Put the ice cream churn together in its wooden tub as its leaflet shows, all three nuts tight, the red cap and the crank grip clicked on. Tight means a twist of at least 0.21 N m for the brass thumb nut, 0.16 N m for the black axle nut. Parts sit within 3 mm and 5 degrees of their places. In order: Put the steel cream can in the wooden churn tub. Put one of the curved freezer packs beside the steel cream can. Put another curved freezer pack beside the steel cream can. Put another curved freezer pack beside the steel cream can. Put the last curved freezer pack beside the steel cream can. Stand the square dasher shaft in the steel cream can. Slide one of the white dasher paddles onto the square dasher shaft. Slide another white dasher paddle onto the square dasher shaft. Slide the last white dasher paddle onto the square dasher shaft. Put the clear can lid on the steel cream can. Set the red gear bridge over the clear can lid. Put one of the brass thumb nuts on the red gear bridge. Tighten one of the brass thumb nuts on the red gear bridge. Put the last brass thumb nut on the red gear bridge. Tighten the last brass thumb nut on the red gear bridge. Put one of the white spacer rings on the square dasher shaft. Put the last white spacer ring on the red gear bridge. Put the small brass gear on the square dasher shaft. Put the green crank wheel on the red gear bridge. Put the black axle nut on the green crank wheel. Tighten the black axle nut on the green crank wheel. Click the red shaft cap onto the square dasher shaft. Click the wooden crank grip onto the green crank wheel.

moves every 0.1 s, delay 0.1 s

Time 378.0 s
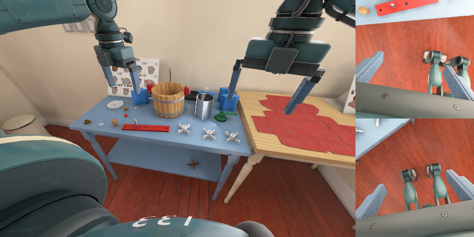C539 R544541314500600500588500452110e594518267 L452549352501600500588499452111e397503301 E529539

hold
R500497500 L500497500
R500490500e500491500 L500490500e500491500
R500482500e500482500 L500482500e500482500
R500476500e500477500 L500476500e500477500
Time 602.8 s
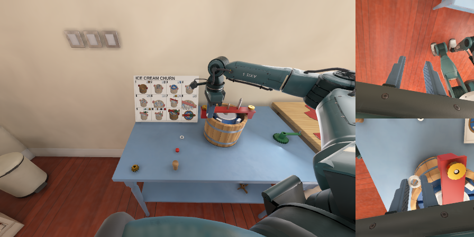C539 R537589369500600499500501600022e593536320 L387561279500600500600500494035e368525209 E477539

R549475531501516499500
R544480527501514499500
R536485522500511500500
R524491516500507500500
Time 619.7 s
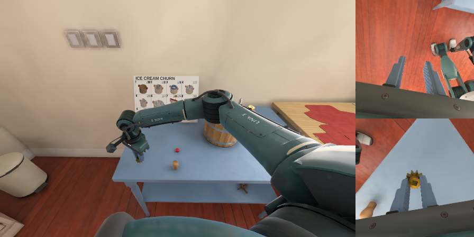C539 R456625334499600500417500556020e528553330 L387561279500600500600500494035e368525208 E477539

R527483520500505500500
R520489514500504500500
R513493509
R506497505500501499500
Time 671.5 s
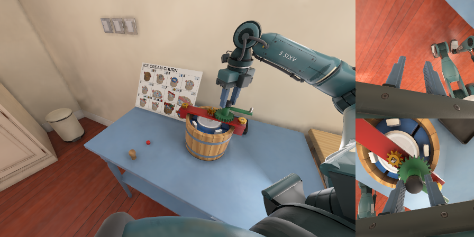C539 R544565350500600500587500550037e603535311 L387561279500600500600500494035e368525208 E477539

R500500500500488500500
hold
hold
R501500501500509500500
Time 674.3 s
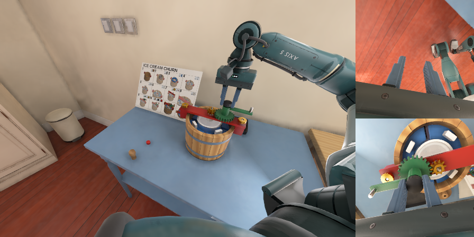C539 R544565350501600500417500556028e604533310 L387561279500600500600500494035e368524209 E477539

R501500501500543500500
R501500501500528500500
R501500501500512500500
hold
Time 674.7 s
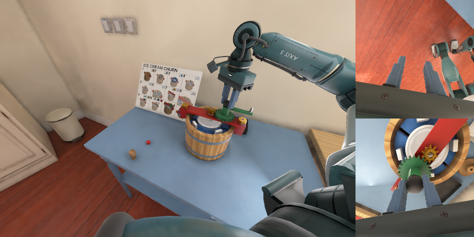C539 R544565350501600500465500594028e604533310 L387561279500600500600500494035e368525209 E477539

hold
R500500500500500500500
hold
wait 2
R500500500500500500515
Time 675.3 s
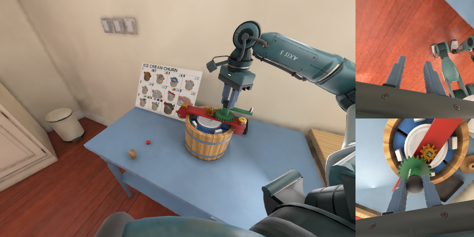C539 R544565350501600500468500595028e604533310 L387561279500600500600500494035e368524208 E477539

R500500500500500500508
hold
hold
R500500500500498500500
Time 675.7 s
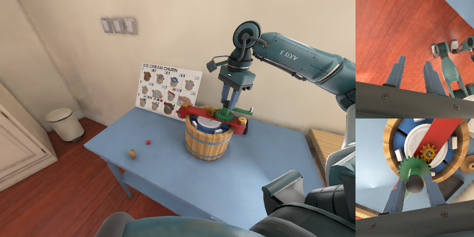C539 R544565350501600500468500595036e604533310 L387561279500600500600500494035e368524208 E477539

R501500500500486500500
R501500501500471500500
R500500501500457500500
R500500500500446500500
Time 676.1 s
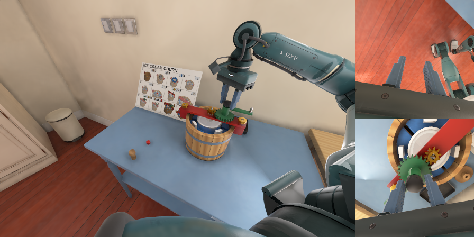C539 R544565350501600500442500582036e604533310 L387561279500600500600500494035e368524208 E477539

R500500500500441500500
R501500500500440500500
R500500500500440500500e501499499
R500500500500440500500
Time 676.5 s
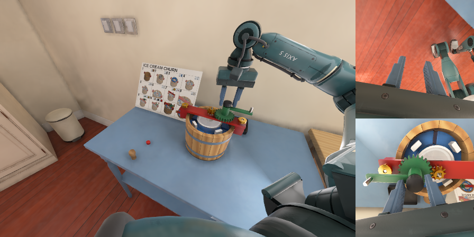C539 R544565350501600500400501510036e604534311 L387561279500600500600500494035e368524208 E477539

R500500500500440501500
R501501500500440501500
R501500500500440500500
R500500500500439500500e500500500
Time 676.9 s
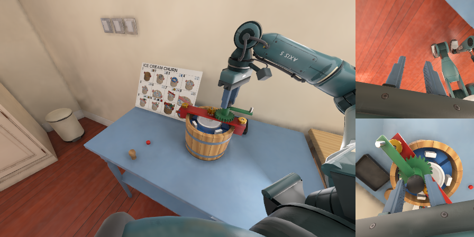C539 R544565350500600500429500429036e604535311 L387561279500600500600500494035e368524208 E477539

R499500500500439500500
R500500500500440500500
R500500500500440500500
R500500501500441501500e501499499
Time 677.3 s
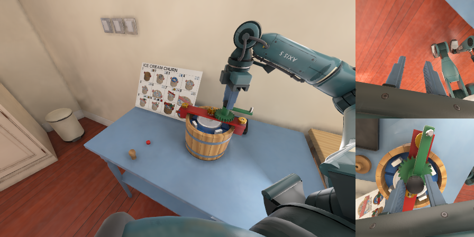C539 R544565350500600500511500401036e604535311 L387561279500600500600500494035e368524208 E477539

R500500500500449500500
R500500500500459500482
R500500500500476500500
R500500500500491500500
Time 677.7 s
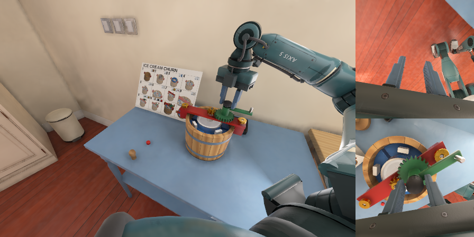C539 R544565350500600500571500430032e604535311 L387561279500600500600500494035e368525208 E477539

hold
R500500500500502500500
R500500500500514500500
R500500500500528500500
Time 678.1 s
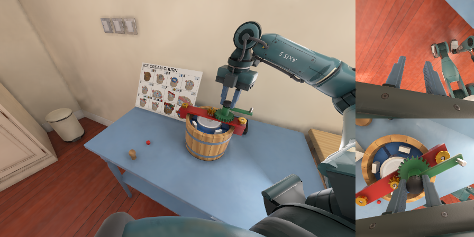C539 R544565350500600500571500430029e604535311 L387561279500600500600500494035e368525208 E477539

R500500500500543500500
R500500500500554500500
R500500500500559500500e502498498
R500500500500560500500
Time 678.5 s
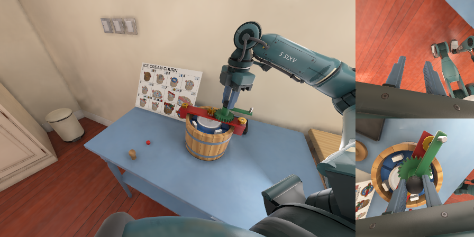C539 R544566350500600500513500401028e604535311 L387561279500600500600500494035e368525208 E477539

R500500500500561500500
R500500501500561500500
R500500501500560500500
R500500501500560500500e500495499
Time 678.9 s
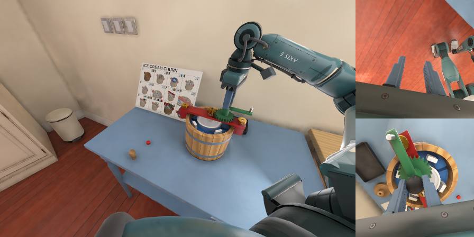C539 R544566350500600500431500428028e604535311 L387561279500600500600500494035e368525209 E477539

R500500501500561500500
R500500501500561500500
R500500502500560500500
R500500502500560500500
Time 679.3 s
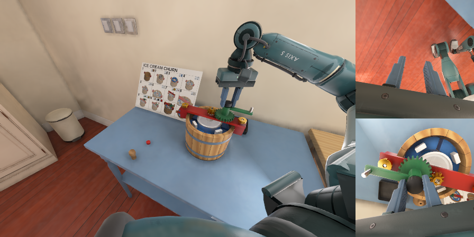C539 R544565350500600501400500508028e604534310 L387561279500600500600500494035e368524209 E477539

R501500502500561500500
R501500502500560500500
R501500502500552500500
R501500502500542500500
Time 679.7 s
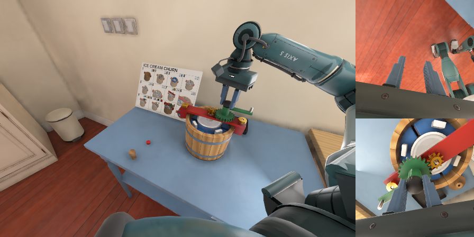C539 R544565350501600501441500580028e604534311 L387561279500600500600500494035e368524209 E477539

R501500501500526500500e500495499
hold
hold
hold
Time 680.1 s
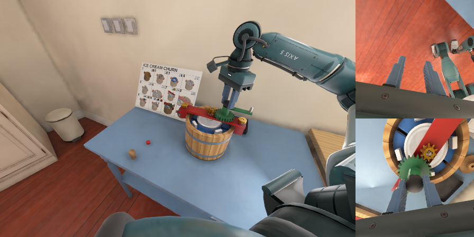C539 R544565350501600501467500594029e604533310 L387561279500600500600500494035e368524209 E477539

R500500500500503500500
R500500500500506500500
R500500500500508500500
R500500500500507500500
R500500500500504500500
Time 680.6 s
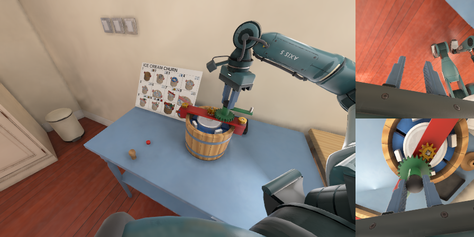C539 R544565350501600501473500596029e604533310 L387560279500600500600500494035e368524208 E477539

hold
R500500500500501500500
hold
R500500500500501500515
R500500500500501500508
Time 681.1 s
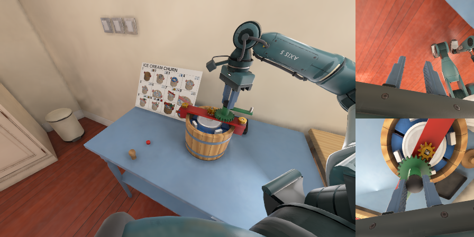C539 R544565350501600501477500597029e604533310 L387561279500600500600500494035e368524208 E477539

hold
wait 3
R500500500500500500503
hold
R499496500
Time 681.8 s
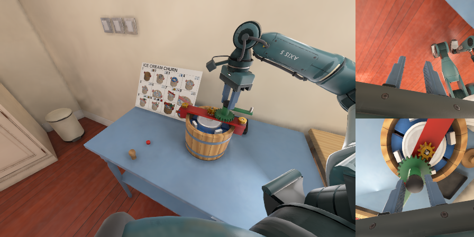C539 R544565350501600501478500597038e604533310 L387561279500600500600500494035e368524208 E477539

R499490500
R495484501
R488479501
R477483501500499500496
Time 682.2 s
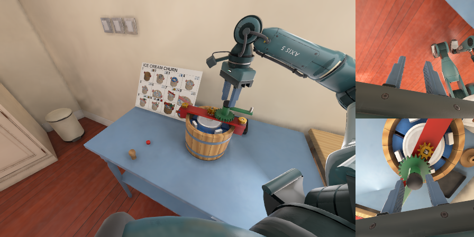C539 R543561350501600501478500597040e603531311 L387560279500600500600500494035e368524208 E477539

R465495501
R455510502500498500500e472488519
R448522503500496500500e467491521
R444529504500494500500e463498522
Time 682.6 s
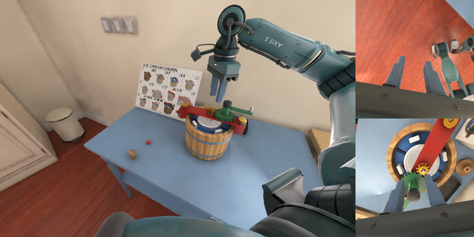C539 R529559351501600500476500597036e593527318 L387561279500600500600500494035e368524208 E477539

R444534504500491501500
R446537503500488501500
R449539503500486501500
R451543503500487501500
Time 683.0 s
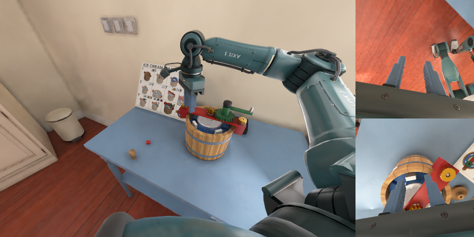C539 R506573352501600500464500593036e576528327 L387561279500600500600500494035e368524208 E477539

R453546503500488501500
R454547503501490500500
R455547503501493500500
R455547503500495501500
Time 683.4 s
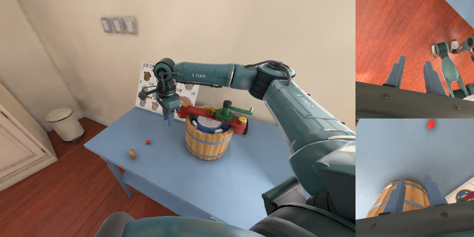C539 R485592353501600500448501585036e558536333 L387560279500600500600500494035e368524208 E477539

R456547504500497501500
R460543503
R466536503
R476526502
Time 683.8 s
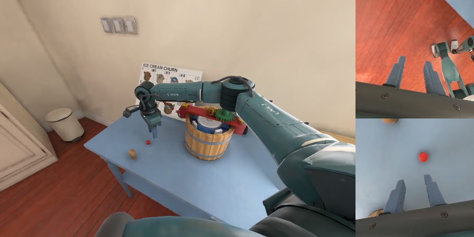C539 R467611354501600499444501583036e539545333 L387561279500600500600500494035e368524208 E477539

R486517502
R493509501
R497503501
hold
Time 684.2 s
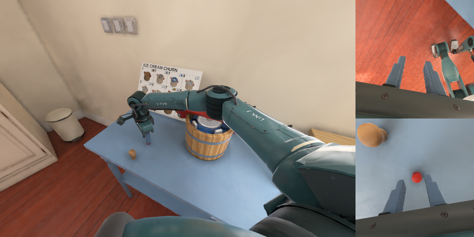C539 R460619354500600500444501583036e530550331 L387561279500600500600500494035e368524208 E477539

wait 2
R501501501
R501503501
R502506502
R502508503
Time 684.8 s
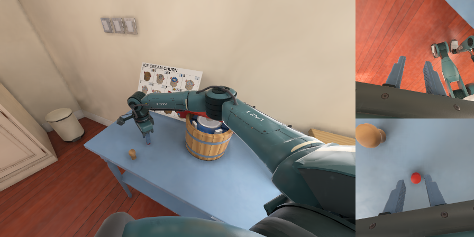C539 R460619354500600500444500583036e530550330 L387561279500600500600500494035e368524208 E477539

R502512503
R501515502501499500500
R500512501
R500507500500500500474
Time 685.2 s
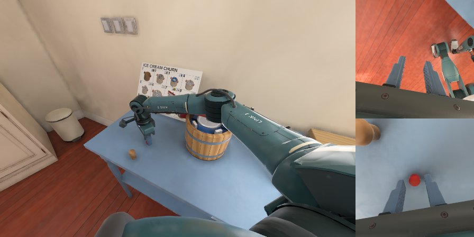C539 R460624355500600500443500582036e530553330 L387561279500600500600500494035e368524208 E477539

hold
R500501500
hold
hold
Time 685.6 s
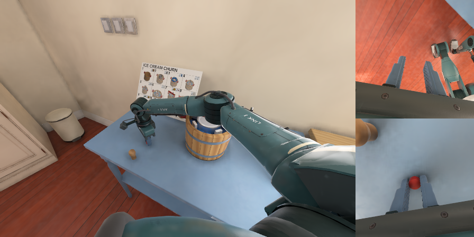C539 R460626355500600500443500582020e529554330 L387561279500600500600500494035e368524208 E477539

hold
R500499500
R502492501
R504482504500501500500
R509467509500502501500
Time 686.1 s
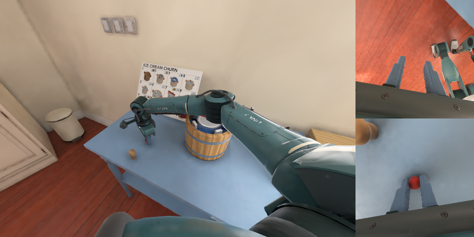C539 R461624356500600500443500582020e530553330 L387561279500600500600500494035e368524208 E477539

R515453513500502500500
R523446517500503500500
R529446518500504500500
R534446518499505500500
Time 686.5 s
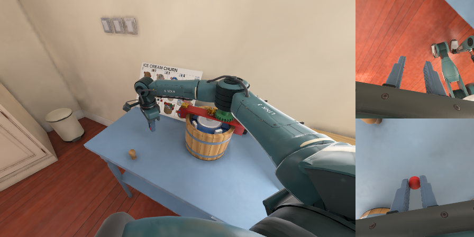C539 R468604362500600501447499585020e537544332 L387561279500600500600500494035e368524209 E477539

R537447515499505499500
R539448510500505499500
R542449506500505500500
R546453501500505500500
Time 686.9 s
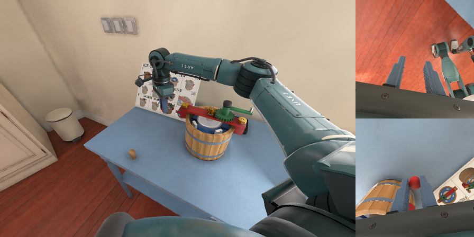C539 R484582368500600501453499589020e550533333 L387561279500600500600500494035e368524208 E477539

R550460496499505499500
R554469491499505499500
R557476487499505500500
R558482482500506500500
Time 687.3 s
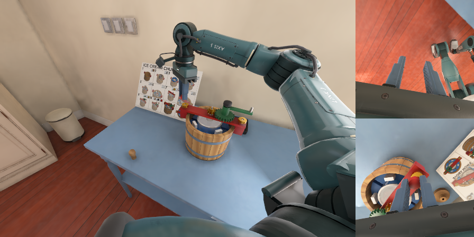C539 R506565366500600500460500592020e568527330 L387561279500600500600500494035e368524208 E477539

R556488479500505499500
R547495480499504499500
R536499485499503500500
R522502490
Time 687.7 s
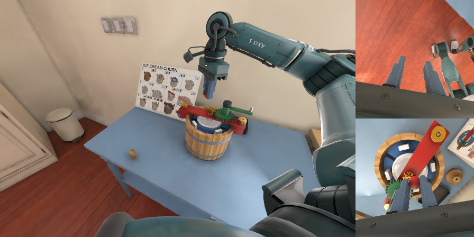C539 R528561358500600501467499594020e589528321 L387560279500600500600500494035e368524209 E477539

R511504494499501499500
hold
R501502500
hold
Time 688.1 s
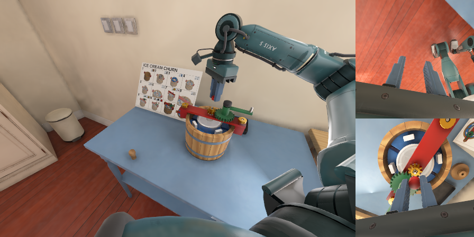C539 R533562356501600500468500595020e594529318 L387561279500600500600500494035e368524208 E477539

hold
R500508500
R499516501501500501500
R499521501
R500521501
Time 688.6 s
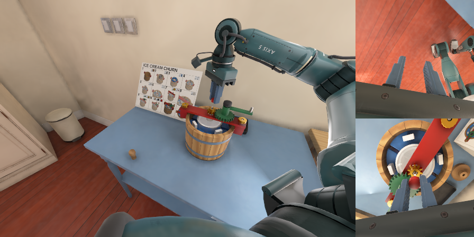C539 R533565356500600500468500595020e595530318 L387561279500600500600500494035e368524208 E477539

R500517500
R500513500
R500509500
R500508500
